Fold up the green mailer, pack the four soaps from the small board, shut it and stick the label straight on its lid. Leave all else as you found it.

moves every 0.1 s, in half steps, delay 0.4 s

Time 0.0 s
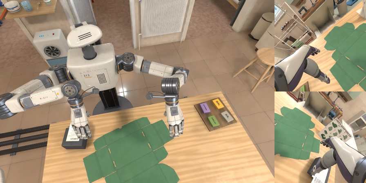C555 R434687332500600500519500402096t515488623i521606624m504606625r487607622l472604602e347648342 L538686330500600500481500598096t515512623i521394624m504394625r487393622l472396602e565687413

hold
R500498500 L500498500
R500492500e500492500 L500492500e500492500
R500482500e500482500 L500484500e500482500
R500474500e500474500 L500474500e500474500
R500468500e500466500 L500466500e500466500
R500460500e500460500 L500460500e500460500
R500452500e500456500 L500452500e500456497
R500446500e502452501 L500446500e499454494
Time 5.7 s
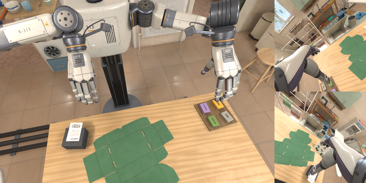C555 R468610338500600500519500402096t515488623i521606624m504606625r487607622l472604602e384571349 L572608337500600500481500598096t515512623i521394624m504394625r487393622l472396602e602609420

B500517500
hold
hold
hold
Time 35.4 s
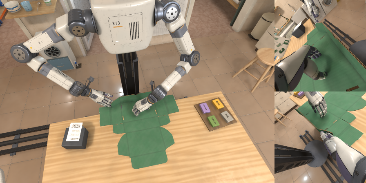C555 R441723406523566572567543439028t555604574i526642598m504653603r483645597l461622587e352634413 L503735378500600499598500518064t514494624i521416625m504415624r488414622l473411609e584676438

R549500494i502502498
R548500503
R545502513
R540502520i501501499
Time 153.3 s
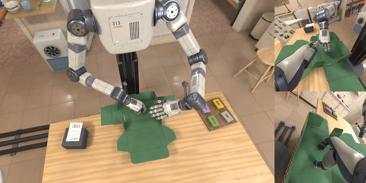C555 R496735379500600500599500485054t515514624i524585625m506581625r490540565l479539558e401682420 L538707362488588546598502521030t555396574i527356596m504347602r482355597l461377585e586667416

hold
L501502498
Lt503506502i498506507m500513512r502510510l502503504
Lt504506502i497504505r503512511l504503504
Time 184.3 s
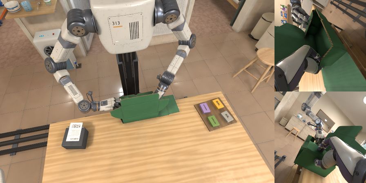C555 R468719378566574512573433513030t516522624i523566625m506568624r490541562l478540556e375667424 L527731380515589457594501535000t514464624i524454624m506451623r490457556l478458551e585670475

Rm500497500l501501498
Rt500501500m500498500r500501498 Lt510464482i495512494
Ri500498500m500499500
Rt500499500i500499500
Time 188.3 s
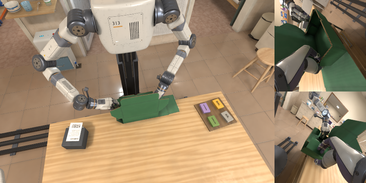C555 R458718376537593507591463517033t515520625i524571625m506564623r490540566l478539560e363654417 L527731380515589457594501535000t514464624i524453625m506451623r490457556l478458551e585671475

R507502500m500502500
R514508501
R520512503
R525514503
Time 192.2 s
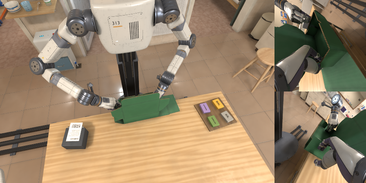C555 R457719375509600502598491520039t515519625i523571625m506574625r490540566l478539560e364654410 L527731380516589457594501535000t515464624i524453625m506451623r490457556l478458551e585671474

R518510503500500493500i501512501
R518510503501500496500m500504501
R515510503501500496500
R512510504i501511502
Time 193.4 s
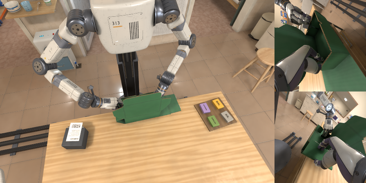C555 R463719376524597505595475519044t515518625i524579626m507577626r490540566l478539560e366656412 L527731380516589457593501536000t516464624i524452625m506452623r490457556l478458551e585671475

R496520502i500502500m499500501
Ri500501500 Lt507465482i494516492m498517488
Ri500499500m499499501
Ri500498500m500498501
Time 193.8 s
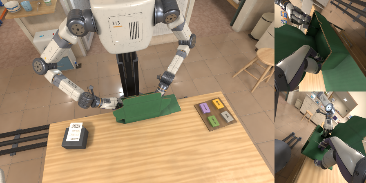C555 R463719376525597504595475519045t515518625i524580626m507577625r490540566l478539560e366656412 L527731380516589457593501536000t516464624i524452625m506452623r490457556l478458551e585671475

Ri501497500
Ri501496500m500498501 Lt505473489i495512495m499513492
L500506500t502490497i498504498m500505497
Ri500495500m499498501 L500500500t500501500i500499500m500499500
Ri500494500m499498501 L500498500t500502500i500496501m500497500
Rm499498501 L500494500t500503499i500496500m500495500
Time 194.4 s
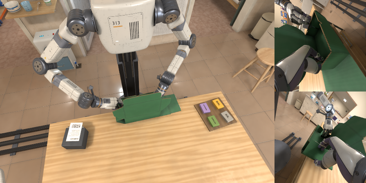C555 R463719376525597504595474519045t515518625i524579625m507577625r490540566l478539560e366656412 L527731380516589457593501536000t515464624i525452625m506452623r490457556l478458551e585671475

Ri500494500 Lt500510499i500479499m500485501r500501504l501502502
Ri500494500 Lt500511499i500477499r500501503l501502505
Ri500493500 Lt500506500i500484499m500490501r500502506l500501504
Ri500492500 Lt500498500i499496500m500496501r500501504l500501503
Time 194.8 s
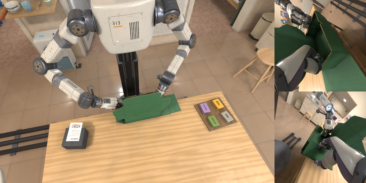C555 R463719376525597505595474519044t515518625i524578625m506575625r490540566l478539560e366656412 L527730380516589458593501536002t515468625i524452625m506450623r490457556l478458551e585670475

Lt500495501i499502501m500498501l500500502
Ri500492500 Lr500500502
Ri500491500 Lr500500502l500500502
Ri500491499 Lr500500502
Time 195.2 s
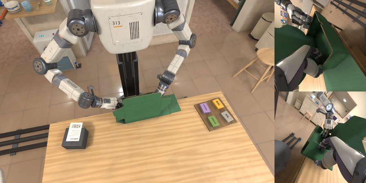C555 R463719376525597505595474519043t515518625i524578626m506575625r490540566l478539560e366656412 L527729380516589458593500536029t515477624i524431625m506436624r490459561l478460555e585670475

Lr500500502l500500502
Ri500490499 Lr500500502l501500501
Ll501500501
Ri499490499 L500484497t500512500i500489500m500488500
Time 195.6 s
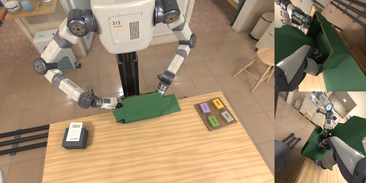C555 R463719376526597505595474519043t515518625i524577626m506575626r490540566l478539560e366656412 L527730380516589458593500536024t515473625i523434625m506434625r490459564l478461558e585670475

Rm500501501 L500458497t500517500i500483500m500482500
Ri499489498 L500434500e508492506
L499426502e508492506
L509434504510498510500e528482493
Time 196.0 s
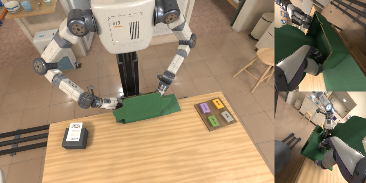C555 R464719376526597505595474519042t515518625i524577626m506574625r490540566l478539560e366656412 L527729380516589458593500536024t515473625i523433626m506434625r490459566l479461559e585670475

Rm500501501 L527456507527496524500e559464476
Ri500498500 L547474514538496536500e583440471
Ri500501500 L562486523542496541500e588422478
Ri500502501 L578492535540494540500e584406497
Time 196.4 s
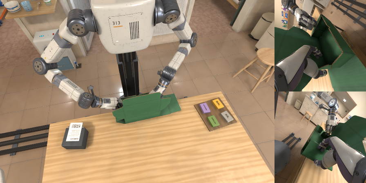C555 R463719376525597505595474519039t515518625i524570625m506575625r490540566l478539560e366656412 L527716381515590458593501536057t515489625i523417626m506417625r490459566l479461560e588668475

Ri500504501m501499502 L591500545534492535500e568402515
Ri500505501 L601510552526492532500e546412531
Ri500507501 L601520554522494528500e520440540
Ri500508501 L595536557511496523500
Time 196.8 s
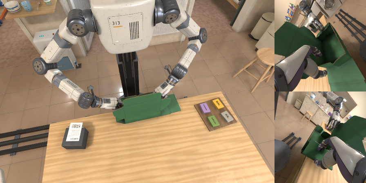C555 R463719376525597504595475519038t515518625i523567624m506576625r490540566l478539560e366656412 L537711386492598482590514540058t515489625i523417625m506416625r490459566l479461560e605653471

Ri500508501 L581558559495498516500
Ri501507501 L570576561485500511500
Ri501507501m500498502 L565582560481502509500
Ri501507501m500497502 L565584557481502509500
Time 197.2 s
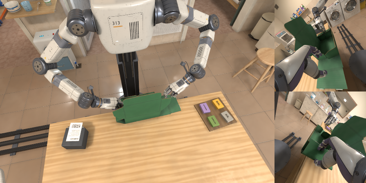C555 R463719376525597504595475519040t515519625i523570625m507577625r490540566l478539560e366656412 L556713398472596499584525548058t515489625i523417625m506416625r490459566l479461560e611640479

Ri501507501 L565586557482502507500
L551594545485500504500
Rm500497501 L528606526492500501500e464566464
L491604506e467566454
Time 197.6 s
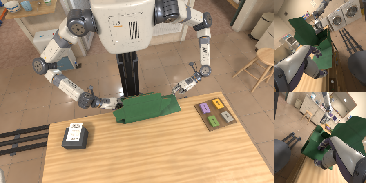C555 R463719376525597504595474519042t515519625i524574625m507577625r490540566l478539560e366656412 L570728410464592488581537544058t515489625i523417625m506416625r490459566l479461560e600648489

Rm500497501 L454588491e464558461
L445542487501502498500e475530487
Ri500503501m499496501 L467482491
L489442495500504500500
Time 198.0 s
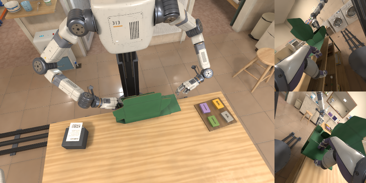C555 R463719376525597504595474519043t515518625i524576625m507576625r490540566l478539560e366656412 L578747417461590480580544540058t515489625i523417625m506416625r490459566l479461560e592661483

L498426496500506500500
L495422494
Ri501503500 L487414491500504500500e534446528
Rm500497500 L484428491500504503500
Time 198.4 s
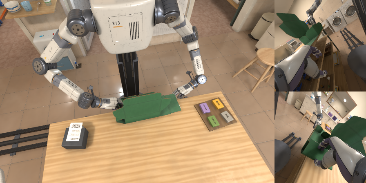C555 R463719376525597504595474519043t515518625i524576626m506576626r490540566l478539560e366656412 L570752416461590480581544540058t515489625i523417625m506417625r490459566l479461560e591661485

L491462496500504503500
Ri501506501
Rm500500501 L501500498500500500500
Ri501507501m500501501
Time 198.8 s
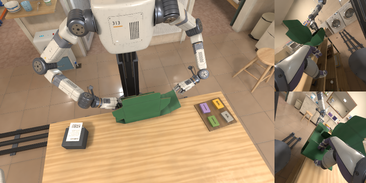C555 R463719376525597505595474519040t515518625i523574625m506573625r490540566l478539560e366656412 L569735415461590482582543537058t515489625i523417625m506417625r490459566l479461560e597651490

hold
Ri501508501m500502501
Lm501499501
Ri501508502m500502502
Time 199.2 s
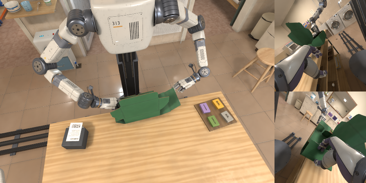C555 R463719376525597505595475519039t515518625i524573625m506573625r490540566l478539560e366656412 L568732414460590482582544536058t515489625i523417625m506417625r490459566l479461560e597650490

L501500498
Lm500499500
L501500498
Lm500499499
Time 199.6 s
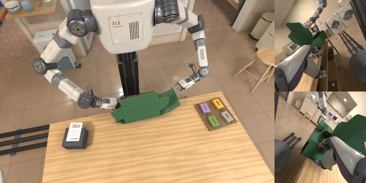C555 R463719376525597505595475519041t515518625i524575625m506575625r490540566l478539560e366656412 L568732414460590482582544536058t515490625i523417625m507417626r490459566l479461560e597650490

Ri501504500m500498500
L498494496
Ri500503500m500497500 L487470481500506500500m500498500
L476442462500512500500m499498500
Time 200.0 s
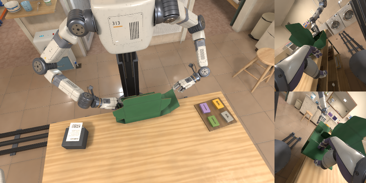C555 R463719376525597505595474519044t515518625i524577626m506577626r490540566l478539560e366656412 L568732414460590482582544536058t515490625i523417625m507417626r490459566l479461560e597650490

Ri500503501 L459430450500516500500
Ri501503501m500497501 L448434449500516500500e532486464
Ri501502501 L442446450501514498500
L438458452501512498500
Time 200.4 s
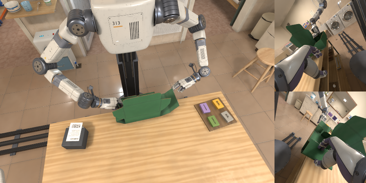C555 R463719376525597505595474519043t515518625i524576625m506576625r490540566l478539560e366656412 L566726411459590484584544533058t515490625i523417625m507417625r490459566l479461560e600649489

Ri500501500 L436472456501512498500
L435482457500510497500
L437494464501508496500
Rm500504501 L443502466501506496500m500496500
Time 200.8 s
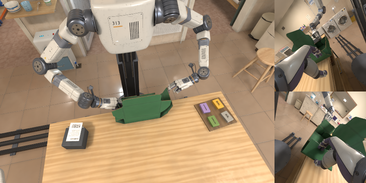C555 R463719376525597505595474519043t515518625i524577626m507576625r490540566l478539560e366656412 L554715401459590489587543524058t515490625i523417625m506416625r490459566l479461560e605648481

Ri501510502m500508502 L456506473502504494500
Ri501513503m500510503 L467510481
Ri502516503m500511503 L476516485502500494500
Ri502518503m500513503 L482518487m500497500
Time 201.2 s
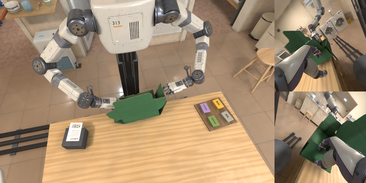C555 R462719376524597505595475519034t515518625i523567623m506567624r490540566l478539560e365656412 L542712394460591491589541519058t515490625i523417625m506417625r490459566l479461560e604654473

Ri502520503m500515503 L489514492
Ri502521503m501516504 L489510495502500497500m500492501
Ri502523503m501516504 L490508497m500490501
Ri503524503m501516504 Lm500488501
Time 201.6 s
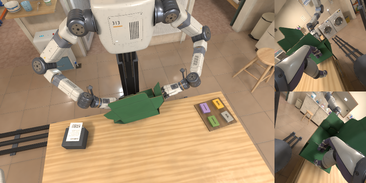C555 R462719376524597504595476519034t515519625i523567623m506568623r490540566l478539560e365656412 L538714391462592492590539518056t515490625i523417625m506421624r490459566l479461560e603657469

Ri503525502m501517504 Lm500487502
Ri503525501m501517503 Li501499500m500485502
Ri503526501 Lm500484501
Ri502525500
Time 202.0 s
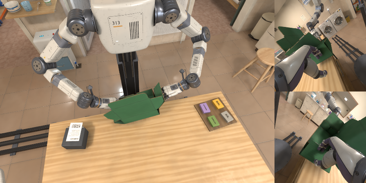C555 R461719376524597504595476519037t515519625i523569625m506572624r490540566l478539560e365655412 L538714390462592491590539518055t515490625i523417625m506423624r490459566l479461560e602658469

R509520504i502524500 Li500499500m500483500
Ri502522499m500510503 Lm500482500
Rm500507503 Lm500482500
Ri502516500m500505503 Lm500482500
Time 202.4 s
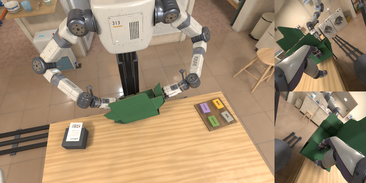C555 R462719376524597504595475519043t515518625i524575626m507579625r490540566l478539560e365655412 L538715390462592491590539519055t515490625i524417625m506422625r490459566l479461560e602658469

Ri501512500m500505503 Lm500482500
Ri501508500m500504503
Ri501507500m500503502
Ri501506500m500503502 Lm500484499
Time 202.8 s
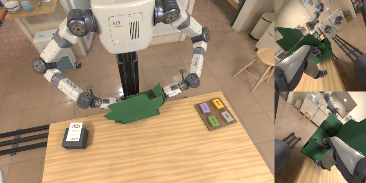C555 R462719376525597504595474519049t515518625i524584626m506580626r490540566l478539560e365656412 L538715390463592492590538519057t515490625i524416625m506419625r490459566l479461560e602658469

Ri501504500m500503502
Ri501503500m500502502
Ri500503500 Lm501487500
Ri500502500m500503502 Lm501488500
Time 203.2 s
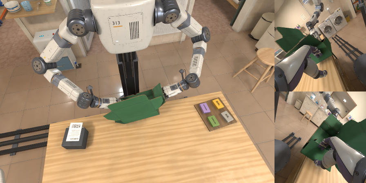C555 R462718376526597504595474519047t515518625i524582626m506578626r490540566l478539560e365656412 L538715390463592492591538519059t515490625i524416625m506416626r490459566l479461560e602658469

Ri500501500 Lm501489500
Ri500501500 Lm501490500
Ri501500500m500504502 Lm501491500
Ri500500501 Lm501492500
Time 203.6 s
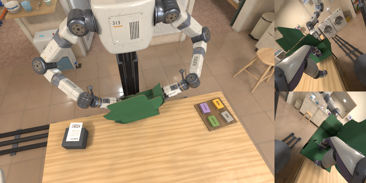C555 R463718376526597504595474519045t515518625i524580626m506576626r490540566l478539560e365656412 L538715390463592492590538519060t515490625i524416625m506413625r490459566l479461560e602658469

Ri500499501 Lm500493500
Ri500498501 Lm500494500
Rm501505501 L496506502
Ri500497500 L505510506501500498500m500494501
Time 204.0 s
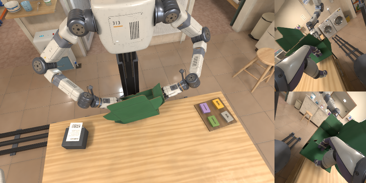C555 R463718376526597504595474519043t515518625i524579625m506575625r490540566l478539560e365656412 L538715390462592492590538519060t515490625i524416625m507413625r490459566l479461560e602658469

Ri500496500 L518514513501498498500
L532516521502496501500m501495500
Ri499493500 L546516526500496503500m501499500
R498520503 L558520533499494502500m501501500
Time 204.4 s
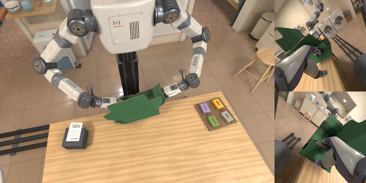C555 R463718376526596505595474519044t515518625i524579626m506575626r490540566l478539560e366656412 L538715391463592492590538519060t515490625i524416625m506414626r490459566l479461560e602658469

R500520503i499491500m500500502 L563526536499492502500m500502500
R500520503i499490499m500499501 L568530540499492504500m500503499e503476537
R500520503i499489499m500498501 L569534541499492504500m500503499e499480532
R500518503i499492499m500496501 L572536540500492503500m500503499
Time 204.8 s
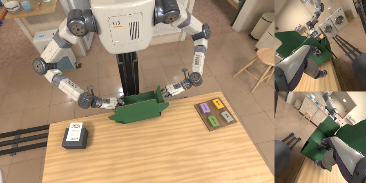C555 R463719376526597505595474519046t515518625i524580626m507579625r490540566l478539560e366656412 L547718396462592490589540522061t515490625i524416625m507410626r490459566l479461560e603654475

R503518502m500496501 L569536538500492503500m500503500
Rm500496501 L560532534499492502500
R499518502m500496501 L549528528499494502500
Rt500501500 L528518516
